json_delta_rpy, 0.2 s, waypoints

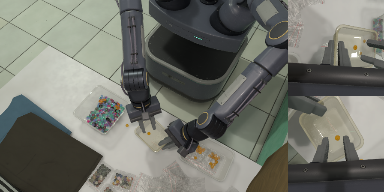R 642 102 105, 16 32 -93, 78 -62 -7, 28. L 662 180 90, 32 -50 -80, -17 -86 48, 7. Camera 961 305 968, -42 -29 -86, -55 83 -1

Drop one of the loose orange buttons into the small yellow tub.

{"right": {"position": {"x": -11.1, "y": -19.5, "z": 20.0}, "rotation": {"roll": 0.1, "pitch": -0.1, "yaw": -0.2}}, "left": {"position": {"x": 0.1, "y": -0.3, "z": 0.2}, "rotation": {"roll": 0.3, "pitch": -0.3, "yaw": 0.5}, "grip": 0.05}}
